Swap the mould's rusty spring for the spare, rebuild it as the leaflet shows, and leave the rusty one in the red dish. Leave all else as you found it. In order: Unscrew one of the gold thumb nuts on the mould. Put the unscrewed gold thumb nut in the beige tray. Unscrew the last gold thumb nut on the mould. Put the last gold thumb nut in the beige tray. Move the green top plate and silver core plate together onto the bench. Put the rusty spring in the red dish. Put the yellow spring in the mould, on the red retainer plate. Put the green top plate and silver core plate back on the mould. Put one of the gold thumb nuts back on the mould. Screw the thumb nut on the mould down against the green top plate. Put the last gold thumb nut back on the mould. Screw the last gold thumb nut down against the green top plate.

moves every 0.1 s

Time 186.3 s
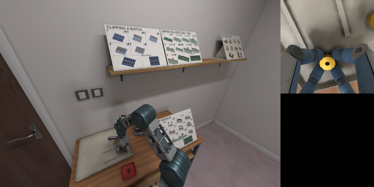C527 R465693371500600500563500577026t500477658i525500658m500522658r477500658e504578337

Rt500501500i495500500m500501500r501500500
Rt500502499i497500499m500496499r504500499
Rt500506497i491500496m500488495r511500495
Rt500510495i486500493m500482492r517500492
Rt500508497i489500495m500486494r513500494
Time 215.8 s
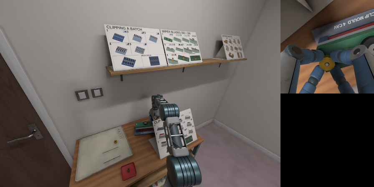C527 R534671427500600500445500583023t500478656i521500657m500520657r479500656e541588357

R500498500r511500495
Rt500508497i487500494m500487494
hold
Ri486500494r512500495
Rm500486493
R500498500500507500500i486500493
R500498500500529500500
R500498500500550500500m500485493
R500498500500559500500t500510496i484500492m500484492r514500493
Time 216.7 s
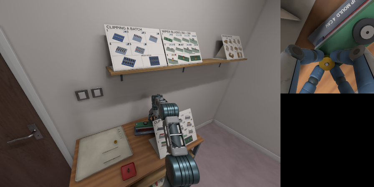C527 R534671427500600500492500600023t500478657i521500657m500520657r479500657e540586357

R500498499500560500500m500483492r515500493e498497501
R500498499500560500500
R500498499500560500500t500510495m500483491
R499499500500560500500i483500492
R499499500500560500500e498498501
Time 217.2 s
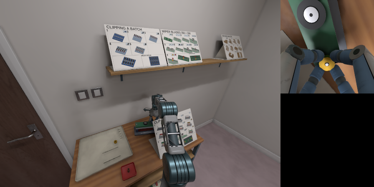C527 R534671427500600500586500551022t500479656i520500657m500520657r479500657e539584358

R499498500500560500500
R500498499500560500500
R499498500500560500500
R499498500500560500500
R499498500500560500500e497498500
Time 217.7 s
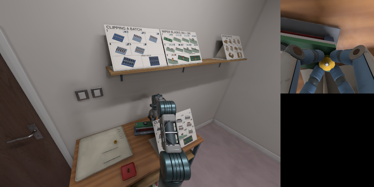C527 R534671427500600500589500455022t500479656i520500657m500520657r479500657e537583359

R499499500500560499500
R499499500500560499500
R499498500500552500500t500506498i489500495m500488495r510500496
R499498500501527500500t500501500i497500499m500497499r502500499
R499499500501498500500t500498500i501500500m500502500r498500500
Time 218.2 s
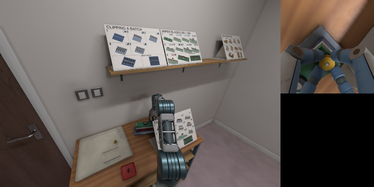C527 R534671427500600500520500402024t500478657i522500657m500521657r478500657e534582359

R499499500500469500500t500497500i503500500m500503500r496500500
R500499500500449500500t500494500i507500500m500507500r494500500e506504500
R500500500500442500500t500493500i507500499m500508499r494500500
R501500500500441500500t500496500i506500499m500507499
R500500500500441500500i503500500m500503500r497500500
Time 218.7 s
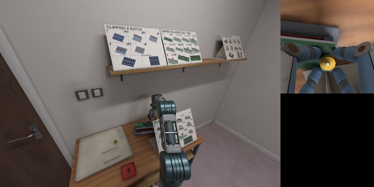C527 R534670427500600500591500459041t500471657i530500657m500530657r471500657e536582358

R500500500500441500500i501500500
R501500499499440500500t500499501e506505499
R500500500499440500500m500499500
R500500500500441500500
R499499500500441501500
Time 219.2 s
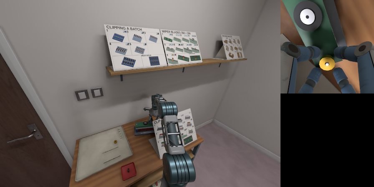C527 R534670427500600500584500554042t500470658i530500657m500530657r470500657e538585358

R500499500500441500500
R501500500500441500500e505505499
R500500500500441500500
R500500500500441500500t500506499i493500500m500492500r507500500
R499500500500441500500i489500500m500489500r510500500
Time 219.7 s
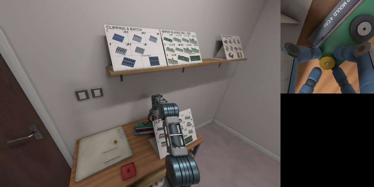C527 R534671427500600500479500598035t500473657i527500657m500526657r473500657e540586357

R500499500500448500500t500505499m500494500
R501499500500470500500t500504500i496500500m500495500r504500500
R500500500499490500500t500504501i501500500m500500499r499500500
Rm500500499
Rt500502498i492500497m500493497r507500497
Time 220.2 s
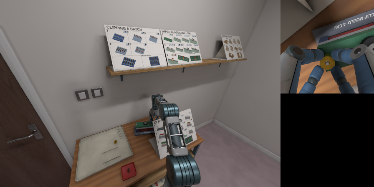C527 R534670427500600499444500583027t500478658i524500658m500523657r477500658e541587358

R499500500t500506496i485500494m500486494r514500494
Ri485500493m500485494r514500494
R499500500t500506497i486500494
Rt500506497r513500494
R499500500t500507497r514500494
hold
Ri486500494m500486494
R499500500500501500500t500508496i485500493m500485493r515500493
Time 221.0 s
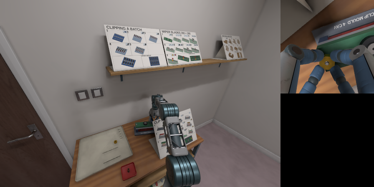C527 R534670427500600500445500583024t500478656i521500657m500521657r479500657e541587358

R499501500500517500500t500509496i483500492m500484492r517500492e501502499
R499501499500540500500t500510495i482500491m500483491r518500491
R499501499500554500500
R499501500500557500500
R499500500500558500500t500509496
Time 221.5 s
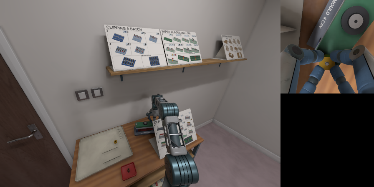C527 R534670427500600500522500598023t500479656i520500657m500520657r479500657e540586358

R499500500500558500500e498499501
R499501500500553500500
R499500499500546500500
R499500500500538500500
R499500500500531500500
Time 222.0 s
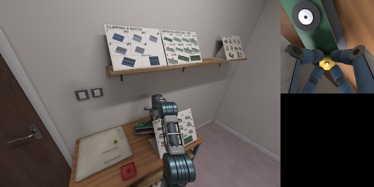C527 R534670427500600500588500547023t500479656i521500657m500521657r479500657e539584358

R498500500500527500500
R498500500500526500500
R498500500500526500500
R498500500500527501500
R498500500500527501500
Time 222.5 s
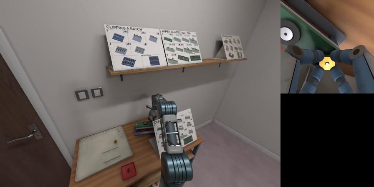C527 R534670427500600500600500503023t500479656i521500657m500521657r479500657e537583358

R498500500500526500500e500500500
R498500500500526500500
R499500500500526500500
R498500500500527500500
R498500500500527500500
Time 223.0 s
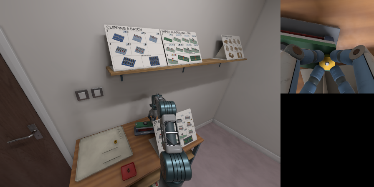C527 R534671427500600500587500451023t500479656i521500657m500521657r479500657e537583358

R498500500500526500500
R498500500500526500500
R498500500500527500500
R498500500500527500500
R498500500500527500500
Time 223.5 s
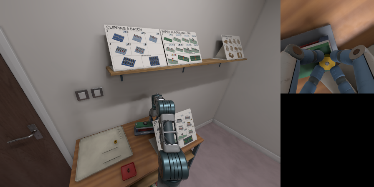C527 R534671427500600500553499415023t500479656i521500657m500521657r479500657e535582359

R498500500500527500500
R499500500500526500500e501500499
R499500500500524500500
R500500500500497500500
hold
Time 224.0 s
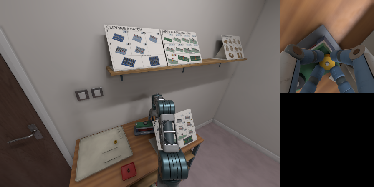C527 R534671427500600499532499405023t500479656i521500657m500520657r480500657e535582359

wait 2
Rt500508496i482501491m501483492r518501491
R500500500500499500500t500507497i486501493m501486494r514501493
R500499500500496500500t500503499i494500498m500495498r506500498
R500498500501494501500t500499500i501500500m500501500r499500500
R500490500501494501500t500497500i503500500m500503500r497500500
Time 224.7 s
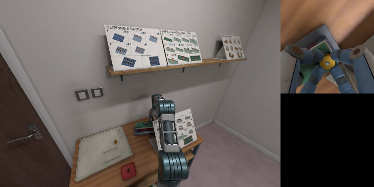C527 R534670427500600500537500407025t500478656i522500658m500522657r478500657e536582358

R498480499500494500500t500500499i499500499m500499499r500500499
R491475496500488500500t500499500i502500500m500502500r498500500
R483477491500479500500t500495501i506500500m500506500r494500500
R470485483500466500500t500494501i507500500m500507500r493500500
R458494477500455500500t500495501r495500500
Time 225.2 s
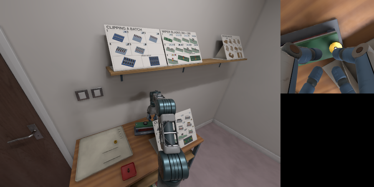C527 R529660424500600501559501420033t500474656i526500657m500526657r474500657e533576353

R453500475500449500500
R454502475499447500500
R457503476499446500500
R458504477500446500500
R460504479500446500500e488499491
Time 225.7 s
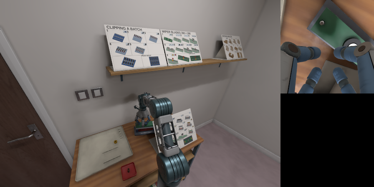C527 R503661410500600501599500513040t500471657i530500657m500529657r471500657e524571345

R461503480500446500500e489501493
R462503481499446500500
R461503481499446500500
R460503481500445500500
R461503482500445500500
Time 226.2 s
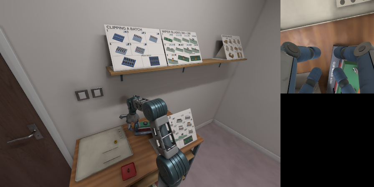C527 R484663400500600500551500586040t500471657i530500657m500529657r471500657e517571341

R460503483500446500500
R458504484499446500500
R456504486499446500500
R455505488500446500500e475511502
R455511490500447501500e475515504
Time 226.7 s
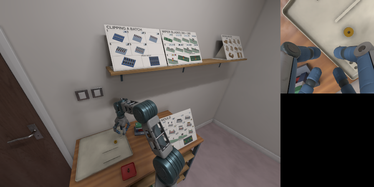C527 R461665392500600500454500589040t500471657i530500657m500529657r471500657e504575341

R457519491500449500500
R466531494500453500500
R477540496500457500500
R489536499500468501500
R496527500501479501500
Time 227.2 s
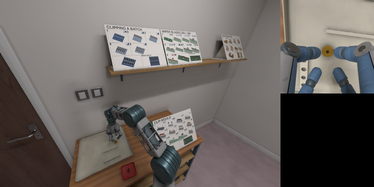C527 R443681388501600499401501517040t500471657i530500657m500529657r471500657e491584345

R500515500501490501500
hold
hold
R500499500500500500500
hold
R500501500
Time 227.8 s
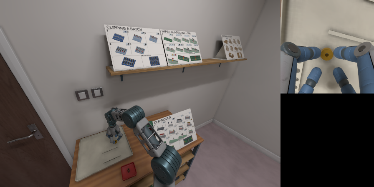C527 R443685388500600500400500508040t500471657i530500657m500529657r471500657e491586346

R500507500
R499514501
R499517501
R500516501
R501512501
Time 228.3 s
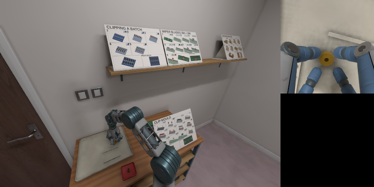C527 R443691389500600500400500508040t500471657i530500657m500529657r471500657e489589347

R501509500t500504500i496500500m500497500r504500500
R500505500i497500500m500498500r502500500
Rt500504499i493500498m500494498r506500498
R500500500t500504500i495500500m500497500r504500500
Rt500504501m500497501r503500501
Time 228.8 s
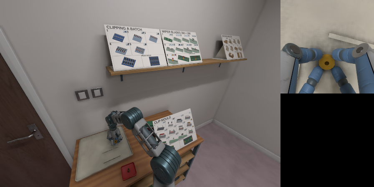C527 R443694389500600500400500508031t500475657i524500656m500525656r476500656e488590348

Rt500503501i497500501r502500502
Rt500504500i496500501m500497501r503500501
Rt500500499m500496500r504500500
Rt500504498i496500498m500496498r505500498
Rt500508496i489500494m500490495r512500494
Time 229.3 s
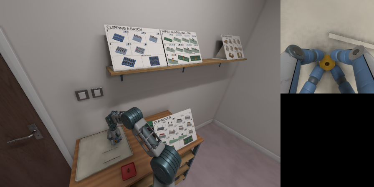C527 R443694389500600500400500508025t500478657i522500658m500523658r478500658e488590348

Rt500512494i483500490m500484491r518500490
Rt500508497i488500494m500489495r512500494
hold
hold
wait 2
R501499500
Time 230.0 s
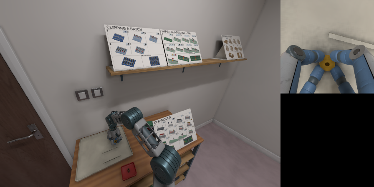C527 R443694389500600500400500508023t500480657i521500657m500521657r479500657e488590348

hold
hold
hold
R501490500500498500500
R503478502500495500500
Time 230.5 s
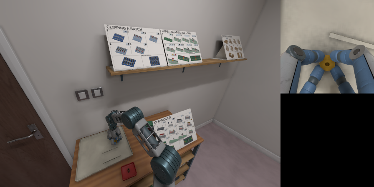C527 R444691389500600500400500506023t500480657i521500657m500521657r479500657e489589347

R512468508500487500500
R523465516500477500500
R535466524500467500500i487500494m500489495r513500494e530491502
R543469529500460500500t500509496i485500493m500487494r515500493
R546471531500455500500t500510495i484500492m500486493r516500492
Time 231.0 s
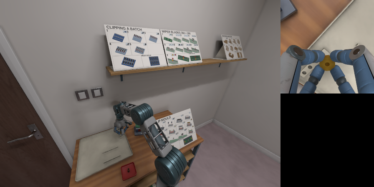C527 R460673400499600500412500453023t500480657i521500657m500521657r479500657e501583347

R546472532500453499500t500511495i483500491m500485492r517500491
R547473532500453499500
R547474531500455500500
R544478529500462500500
R538484526500469499500
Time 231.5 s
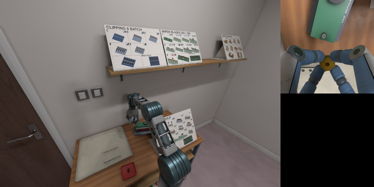C527 R484660416499600500471500404022t500480657i520500657m500521656r479500657e515582352

R527498520500477499500
R517510513500485500500
R509516506501492500500
R503515501
R500509500
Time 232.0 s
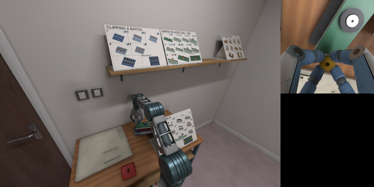C527 R491665421500600500491500400022t500480657i520500657m500521656r479500657e519585356

R499503500500500500500t500508497i485499493m500488495r514499493
Rt500507497i488499494m500491496r512499494
Ri488499494
Ri488499494r512499494
R500502500i488499494r512499494
R500503500
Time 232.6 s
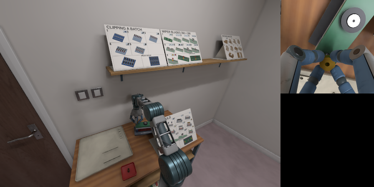C527 R491666421500600500491500400023t500480657i521500657m500522656r479500657e518585356

R500504500
R500505500
R500506500
R500506500
R500505499
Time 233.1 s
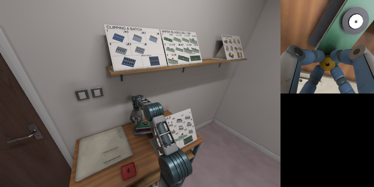C527 R491669421500600500491500400023t500480657i521500657m500522656r479500657e518586357

R500505499e502504500
hold
R500500500t500508497i486499493m500489495r513499494
R500500500t500509496i485499492m500488494r515499493
Ri485499492r515499493
Ri485499492r515499493
Ri485499493r515499493
hold
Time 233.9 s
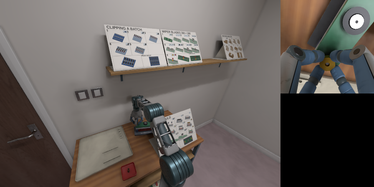C527 R491670421500600500491500400023t500480657i520500657m500522656r479500657e519587357

R500500500500501500500t500507497i487499494m500490496r513499494
R500500499500518500500i488499494r512499494
R499500499500541500500i488499494r512499494
R499500499500555500500i486499493m500489495r514499494
R499500499500559500500t500509496i484499492m500487494r515499493
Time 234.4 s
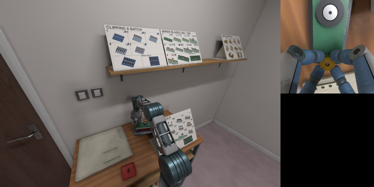C527 R491670421500600501435500424023t500480657i521500657m500522656r479500657e518586356

R499500499499560500500t500510495i482499490m500485493r517499491
R499500500499560500500i482499490r517499491
R499500500500559500500i482499491r517499491
R499500500500559500500i482499491r517499492
R500500500500559500500e499499500
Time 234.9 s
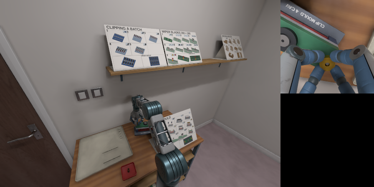C527 R491670421500600500401500513022t500480656i520500656m500521656r479500657e516583357

R500500500500560500500
R500500500500560500500
R500500500500559500500
R500500500500559500500
R500500500500560501500
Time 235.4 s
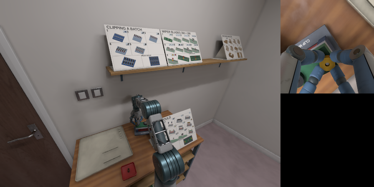C527 R491670421500600500477500597022t500480656i520500656m500521656r479500657e514582357

R500500500500560501500
R500500500500559500500e498499500
R500500500500559500500
R500500500500559500500
R500500500500560500500
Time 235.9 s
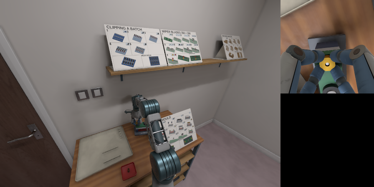C527 R491670421500600500576500564022t500480656i520500656m500521656r479500657e513580356

R500500500500560500500
R500500500500560500500t500510496i482499491r517499491
R500500500500559500500
R500500499500559500500e498498499
R500500499500560500500
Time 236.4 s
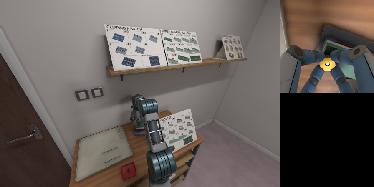C527 R491670421500600500592500460022t500480657i520500657m500521656r479500657e510579356

R500500499500560500500
R500500499500559499500t500509496i484499491m500487494r515499492
R500500499500540499500t500504499i492499497m500494498r507499497
R500500499500514500500t500499500i501500500m500501500r499500500
R500500499500483500500t500497500i503500500m500503500r497500500
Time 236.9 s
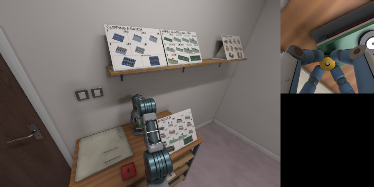C527 R491670421500600500549500413025t500478657i522500657m500523657r478500657e508578356

R500500499500457500500t500496500i504500500m500504500r496500500
R500500500500444500500t500493500i507500500m500507500r493500500
R500500500500441500500t500492500i507500500m500505500
R500500500500441500500t500495500i505500500e508504502
R500500500500441500500t500499500i502500500
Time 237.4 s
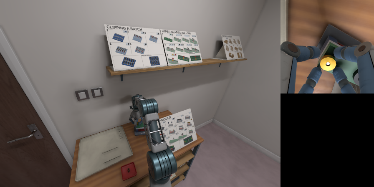C527 R491670421500600500599500486040t500469657i530500657m500529657r471500657e510579356

R501500501500441500500
R500500500500441500500m500501500
R500500500500441500500
R500500500500441500500
R500500500500441500500
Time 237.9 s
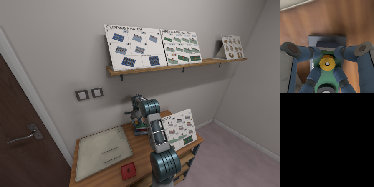C527 R490670421500600500548500588041t500470657i530500657m500530657r470500657e513580356

R500500500500441500500
R500500500500441500500e506505501
R500500500500441500500
R500500500500441500500
R500500500500441500500
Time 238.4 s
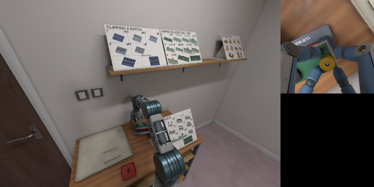C527 R491670421500600500444499583041t500470657i530500657m500530657r470500657e515582357

R500500500500441499500
R500500500500441499500
R500500500500441500500
R499500500500441500500e505506500
R500499500500441500500
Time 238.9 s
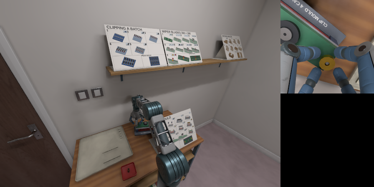C527 R491670421500600500401500488041t500470657i530500657m500530657r470500657e517584357

R500500499500441500500
R500500500500441500500
R500500500500441500500t500502500i499500500m500499500r502500500
R500500500500442500500t500508500i492500500m500492500r508500500
R500500500500442500500t500503499i495500499m500495499r505500499
